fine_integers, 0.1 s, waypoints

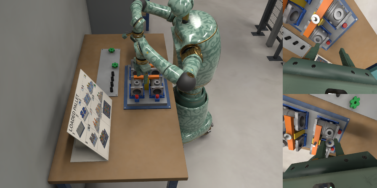R 416 68 193, 1 -1 -100, 50 -87 1, 27. L 399 323 192, 0 0 -100, -47 88 0, 66. Base. Camera 439 1333 1104, -3 -70 -72, -100 3 0
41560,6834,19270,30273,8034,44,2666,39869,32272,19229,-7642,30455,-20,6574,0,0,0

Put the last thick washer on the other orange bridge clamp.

37849,10689,19922,30253,7988,-74,0,39855,32214,19198,-7442,30539,24,6574,11,13,-10
